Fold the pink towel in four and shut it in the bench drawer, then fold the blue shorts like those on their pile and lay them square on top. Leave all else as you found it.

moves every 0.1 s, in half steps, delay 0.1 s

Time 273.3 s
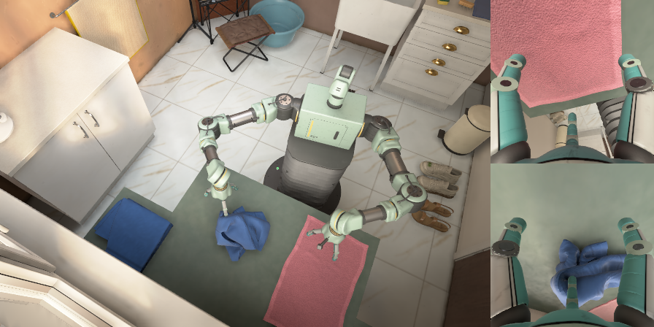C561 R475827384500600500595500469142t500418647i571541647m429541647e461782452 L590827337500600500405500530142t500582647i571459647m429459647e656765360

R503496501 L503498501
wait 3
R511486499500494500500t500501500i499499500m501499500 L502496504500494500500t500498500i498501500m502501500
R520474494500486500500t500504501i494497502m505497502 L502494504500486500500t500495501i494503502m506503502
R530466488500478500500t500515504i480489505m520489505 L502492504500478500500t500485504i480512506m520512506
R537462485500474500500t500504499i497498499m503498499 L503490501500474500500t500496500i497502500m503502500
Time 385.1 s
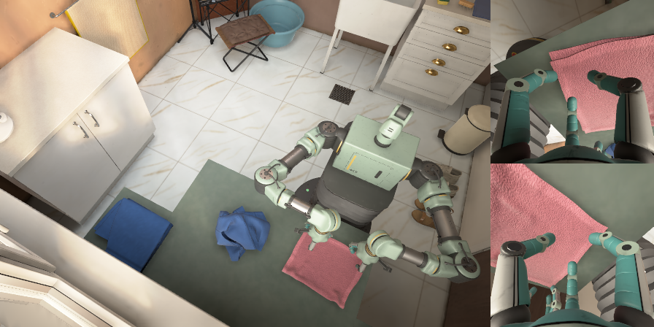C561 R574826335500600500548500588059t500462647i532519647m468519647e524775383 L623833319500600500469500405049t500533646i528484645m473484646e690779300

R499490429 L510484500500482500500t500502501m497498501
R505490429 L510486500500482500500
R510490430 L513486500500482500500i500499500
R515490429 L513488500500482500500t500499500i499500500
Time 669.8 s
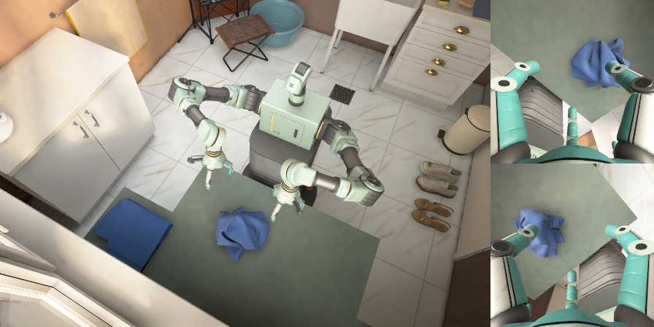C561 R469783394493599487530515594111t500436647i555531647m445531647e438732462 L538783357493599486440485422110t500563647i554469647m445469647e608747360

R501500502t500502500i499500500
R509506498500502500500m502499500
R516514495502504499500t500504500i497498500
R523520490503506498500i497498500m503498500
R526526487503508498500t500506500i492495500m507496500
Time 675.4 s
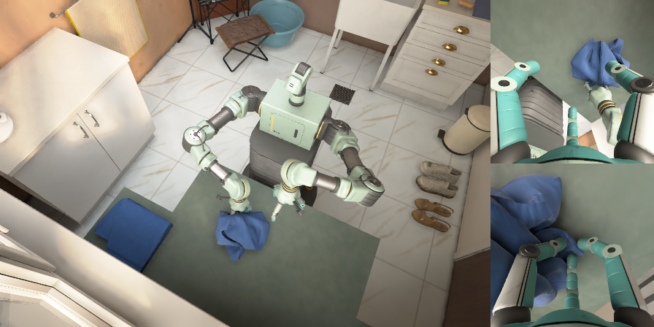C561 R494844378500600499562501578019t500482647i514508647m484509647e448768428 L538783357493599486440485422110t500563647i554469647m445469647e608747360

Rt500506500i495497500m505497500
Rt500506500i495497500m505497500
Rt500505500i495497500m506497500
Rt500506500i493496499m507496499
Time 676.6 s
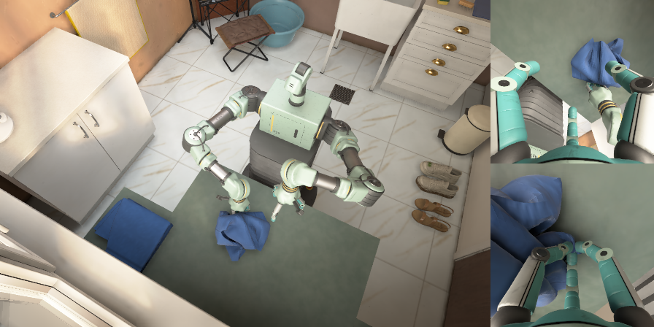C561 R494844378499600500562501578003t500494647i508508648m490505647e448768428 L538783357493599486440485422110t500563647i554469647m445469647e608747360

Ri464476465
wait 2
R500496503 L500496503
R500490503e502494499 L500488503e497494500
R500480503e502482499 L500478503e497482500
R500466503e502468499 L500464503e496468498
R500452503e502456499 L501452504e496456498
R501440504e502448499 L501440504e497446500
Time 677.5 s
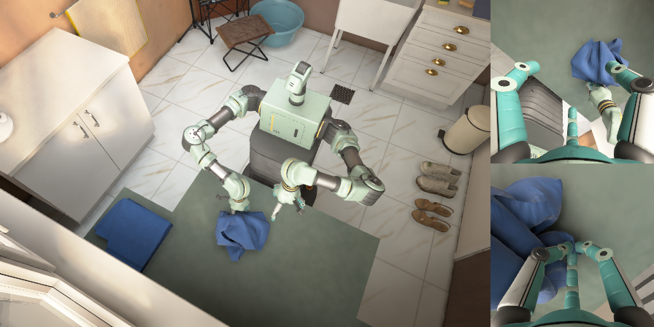C561 R494841378500600500562500578003t500494647i507508648m490505647e448764428 L538780357493599487440485422110t500563647i554469647m445469647e608742360

R500430503e502440499 L501432504e497440502
R501432502e502442499 L500434503e496440501
R501434502e502442499 L500434503e496442501
R501442502e502448499 L500442503e496446498
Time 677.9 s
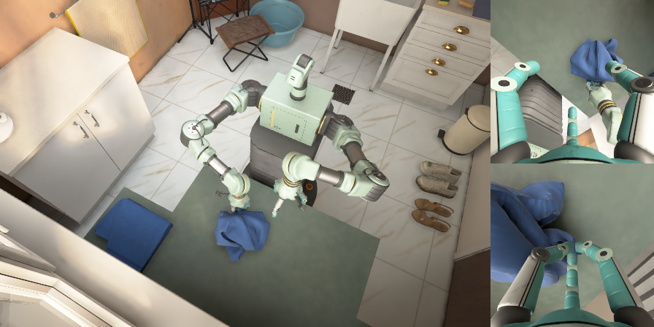C561 R494831378500600500562500578003t500494647i507508648m491506647e448754428 L538770357493599486440485422110t500563647i554469647m445469647e608732360

R500442503e502448499 L500442503e496448498
R500442503e502448499 L500444503e496448498
R500442503e502448499 L500444503e496448498
R500442503e502446499 L500442503e497446500
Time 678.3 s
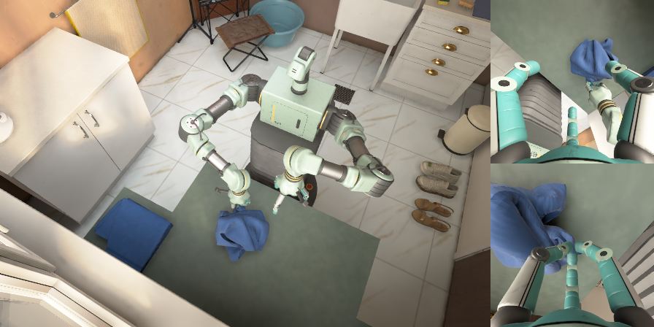C561 R494822378500600500562500578003t500494647i507508648m491506647e448745428 L538761357493599487440485422110t500563647i554469647m445469647e608723360

R500442503e502448499 L500444503e497448500
R500444503e502450499 L500444503e497450500
R500446503e502452499 L500448503e496452498
R500448503e500452497 L500448503e498452497
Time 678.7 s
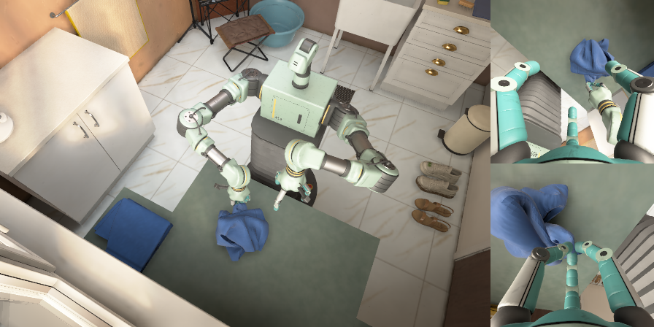C561 R494813378500600500562500578003t500494647i507508648m491506647e448736428 L538752357493599487440485422110t500563647i554469647m445469647e608715360

R501442502e502448499 L501442504e496446498
R501444502e502448496 L502444503e498448497
R502440503e503444498 L502440503e496444498
R501440504e502444499 L500440503e496444498
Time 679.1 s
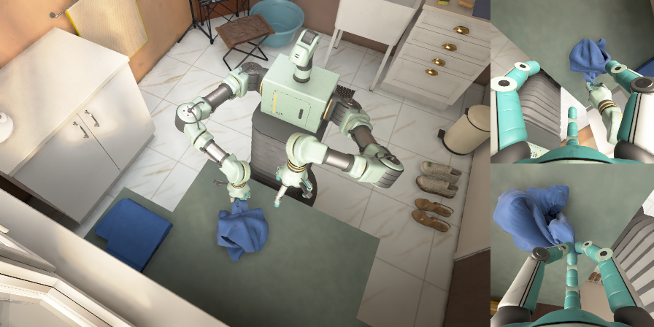C561 R494804378500600500562500578003t500494647i507508648m491506647e448728428 L538743357493599486440485422110t500563647i554469647m445469647e608706360

R501436504e502442499 L500438503e494442499
R500438503e502444499 L500438503e496444498
R500438503e502444499 L501438504e496444498
R500442503e500448497 L501442504e496446498
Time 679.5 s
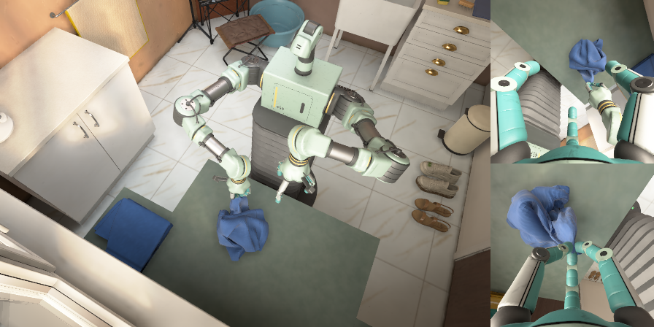C561 R494796378500600500562500578003t500494647i507508648m491506647e448720428 L538735357493599486440485422110t500563647i554469647m445469647e608699360

R500450503e502452496 L500452503e498452497
R500462503e502464496 L500464503e496464495
R500476503e502480496 L500478503
Re502494496
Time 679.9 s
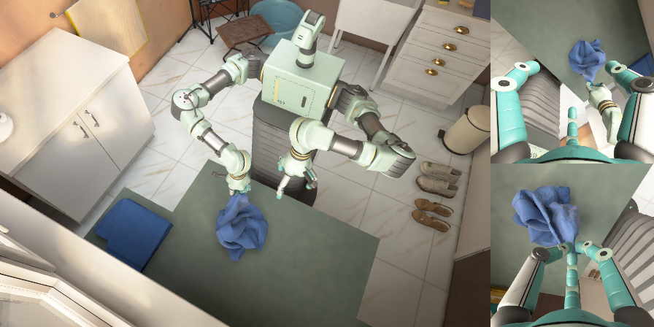C561 R494787378500600500562501578003t500494647i507508648m491506647e448711428 L538727357493599486439485422110t500563647i554469647m445469647e608690360

hold
hold
hold
hold
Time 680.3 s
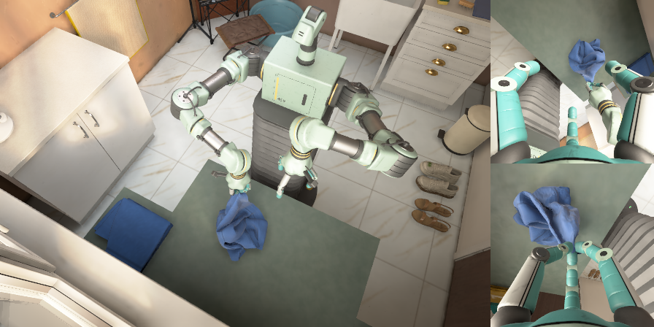C561 R494787378500600500562500578003t500494647i507508648m491506647e448711428 L538726357493599486439485422110t500563647i554469647m445469647e608689359

hold
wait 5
R501484502499500498500 L506498501
R501472502496500498500 L510500497500500503500m500500499
R500458500493500498500 L515502493501500504500
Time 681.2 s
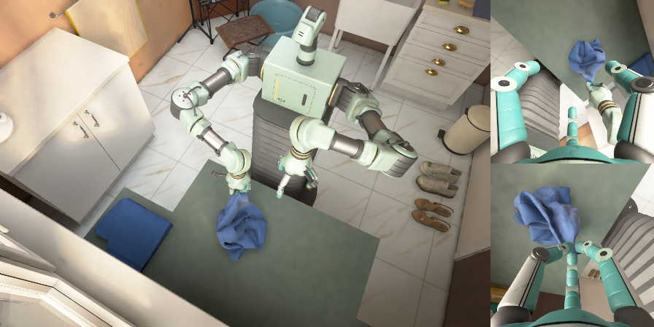C561 R494786378500600500562500578003t500494647i507508648m491506647e448711428 L538726357493599486440485422110t500563647i554469647m445469647e609689360

R500452500493500498500 L517502492501500507500
R502448499492500499500 L519504492501502507500
R502444499492500499500 L519504492501502507500t500499500m502501501
R502442499490500497500 L520504489502502509500m501500501
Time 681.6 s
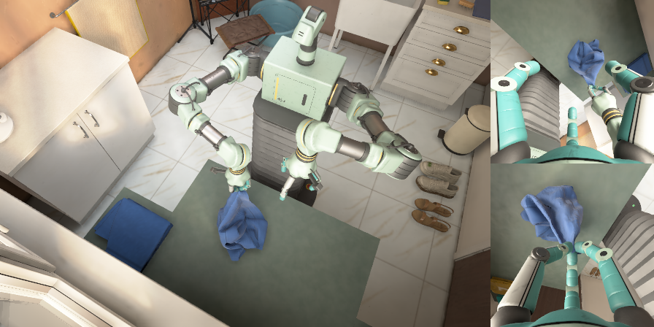C561 R494778377501600495562503578003t500494647i507508648m491506647e446706430 L541727355489599487440483422110t500563647i554469647m445469646e614692359

R499436498490500497500 L520506489m502501501
R499434498490500497500 L521506488502500509500t500496500i495503500m506503500
R499430498489500499500 L521508488502500509500t500499500i499500500m500500499
R500428497488500497500 L524508488502500509500t500496500i495503500m504502500
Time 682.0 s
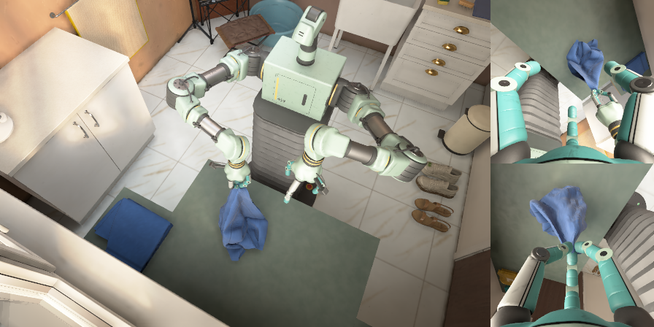C561 R494768376502599489562507578003t500494647i507508648m491506647e445701433 L544729353484598488440481422104t500560647i552470647m449471647e619695359

R502426499488500497500 L524508488502502509500t500501500i501499500m498498500
R502424499488500497500 L524510488502502509500
R499420498488500497500 L523510487503502510500m498499500
R499418498488500497500 L523510487503502510500
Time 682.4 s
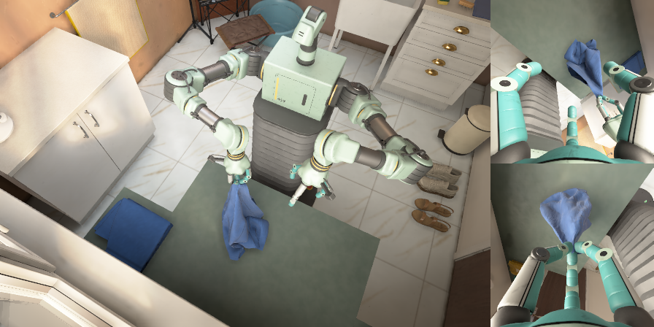C561 R494758375503599484562511577003t500494647i507508648m491506647e444697436 L547730351480597489441479422105t500561647i552470647m448470647e624698359

R499416498486500496500 L524510488503500510500t500499500
R499416498486500496500 L523512490502500512500t500499500
R499414498485500497500 L523512490502500512500t500498500
R500414500485500497500 L521512491502502512500t500499500i500501500
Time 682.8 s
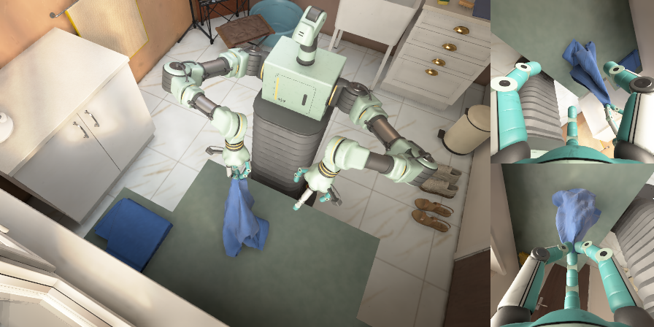C561 R494746374505597476563515577003t500494647i507508648m491506647e443691439 L551733348474596491442477422106t500560647i553469647m448470647e630703359

R500412500485500497500 L519512492503502510500i501500500
R500412500485500497500 L519514492502502512500t500496500i495503500m505503500
R500412500485500497500 L518514493503502513500t500499500i499501500m501501500
R498412501482500497500 L518516493502502516500t500496500i494503500m506503500
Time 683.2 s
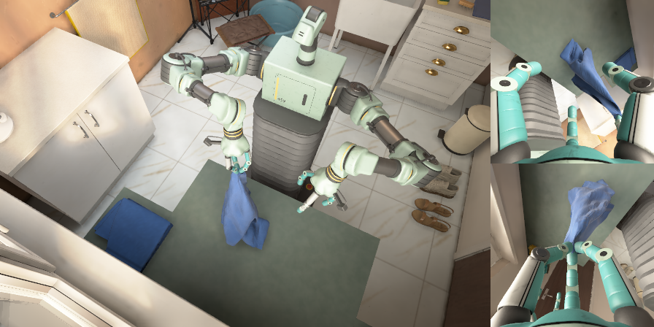C561 R494732373507595468563520575003t500494647i507508648m491506647e443685443 L554735346468594493442474422101t500558647i551471647m449471647e636707360

R498412501481500495500 L518516493504502517500t500501500i501500500m499499500
R498412501479500496500 L518516493504502517500
R498412501479500496500 L516516495505502519500i502499500m498499500
R498412501479500496500 L516516495505502519500
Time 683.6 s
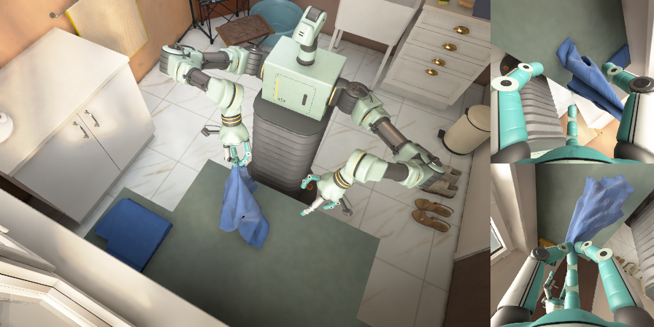C561 R494717372509590458563528572003t500494647i507508648m491506647e443679449 L557738344458591495444470423101t500558647i551471647m450471647e644715362

R498414501479500496500 L516516495505500519500t500499500
R498414501478500495500 L516516495505500519500t500499500
R498418501478500495500 L515516496504500517500
R498418501479500496500e505478522 L513516497502502519500i499500500
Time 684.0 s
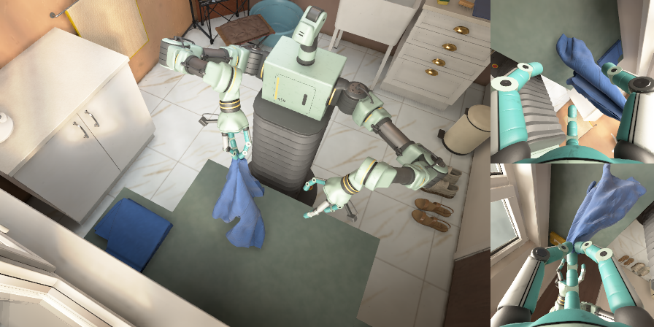C561 R494703371511584447564534569003t500494647i507508648m491506647e443675452 L559741343448586498447467422100t500558647i551471647m450471647e650720366

R498420501479500496500 L513516497502502519500i500499500
R500422503479500496500 L512516498504502517500t500496500i495502500m505503500
R500422503481500495500 L512516498504500517500t500500499i500500499m500500499
R498424504482500497500 L509516498504500517500t500496500i494504500m506503500
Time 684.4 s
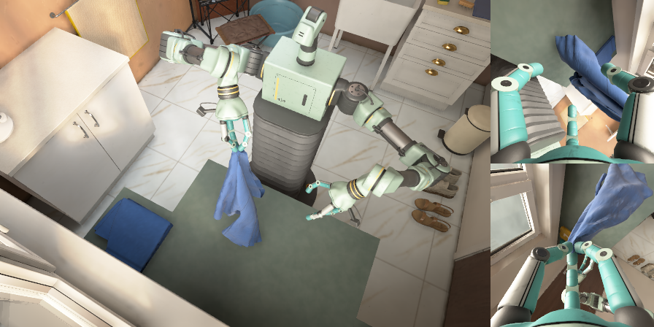C561 R494691371513578439565540565003t500494647i507508648m491506647e444672456 L561744342440580500450463422096t500556647i548472647m452472647e655725369

R497428502482500497500 L509516498502500516500t500501500i500501500m499500500
R498432504482500497500 L507514499502502516500i501500500
R498434504482500497500 L509514498504502515500
R498436504485500497500 L507514499504502515500
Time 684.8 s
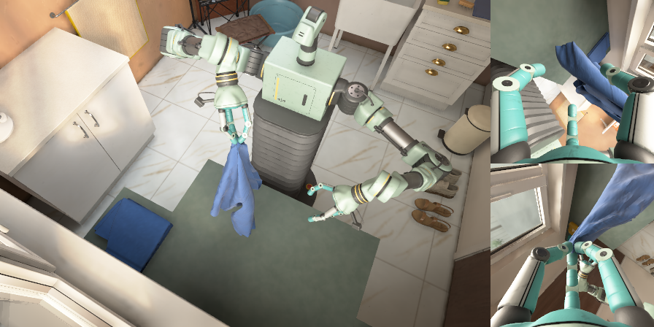C561 R494681370514572432566544561003t500494647i507508648m491506647e444670458 L562747342434575502453460421095t500556647i548473647m452473647e659727371

R500440503485500497500 L507514499503500513500
R500444503488500497500 L506512501502500512500
R500448503488500497500 L504510502502500512500
R498452504488500497500 L502510503503500510500
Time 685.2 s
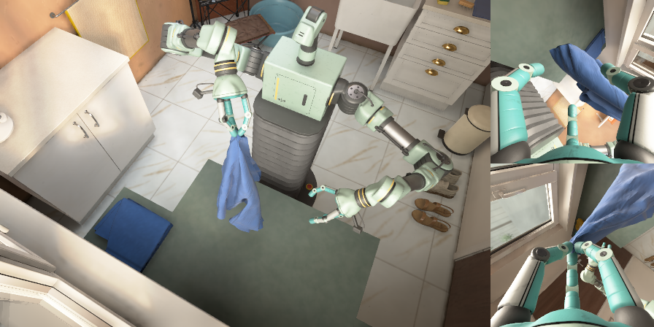C561 R494672370515567427566548558003t500494647i507508648m491506647e445668459 L563749341429570503456458421097t500556647i549472647m451472647e662729374

R498458504488500497500 L502508503502500509500
R499468506
L500502503
hold
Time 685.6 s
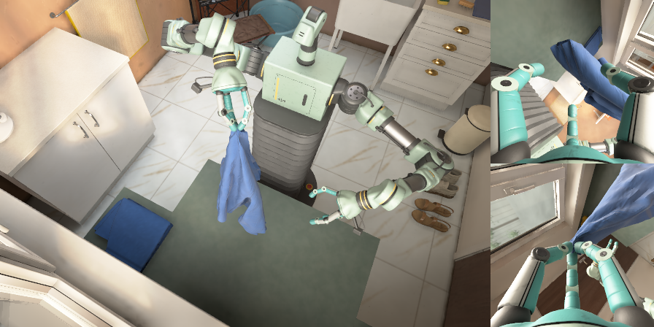C561 R494666370516562423567550555003t500494647i507508648m491506647e446666460 L563751341425566504458457420097t500556647i549472647m451472647e664731376

R498496504
hold
hold
hold
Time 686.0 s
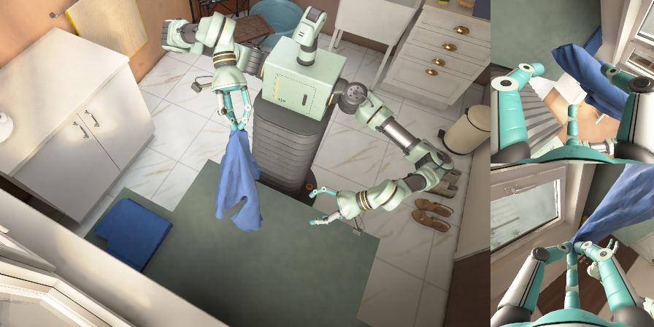C561 R494666370516562423567550555003t500494647i507508648m491506647e446666460 L563751341425566504458457420097t500556647i549472647m451472647e664731376

hold
R496496508 L498496507
hold
hold
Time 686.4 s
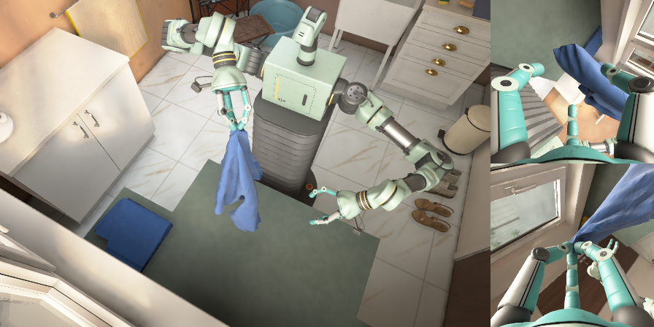C561 R494666370516562423567550555003t500494647i507508648m491506647e446666460 L563751341425566504457457420097t500556647i549472647m451472647e664731376

hold
L498496504
hold
hold
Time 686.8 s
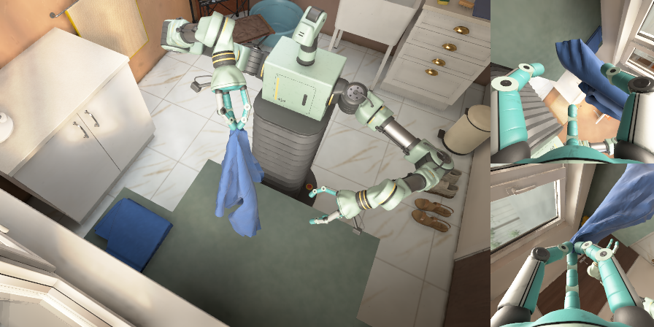C561 R494666370516562423567550555003t500494647i507508648m491506647e445666461 L563751341425566504458457420097t500556647i549472647m451472647e664731376

hold
hold
hold
hold
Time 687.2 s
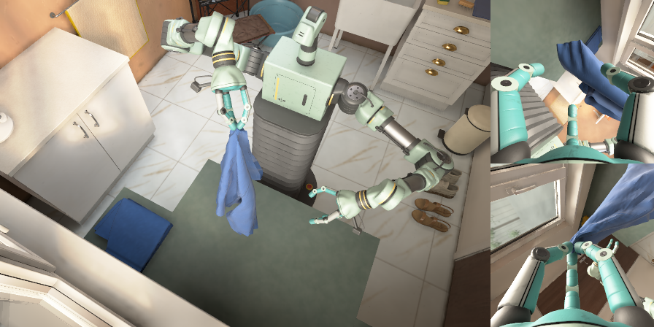C561 R494666370516562423567550555003t500494647i507508648m491506647e445666461 L563751341425567504458457420097t500556647i549472647m451472647e664731376

hold
hold
hold
hold
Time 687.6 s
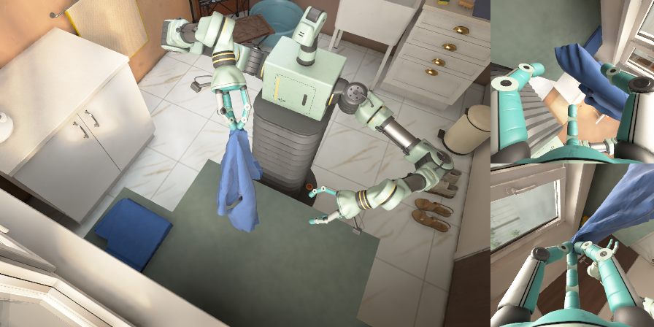C561 R494666370516562423567550555003t500494647i507508648m491506647e445666461 L563751341425566504458457420097t500556647i549472647m451472647e664731376

hold
hold
hold
hold
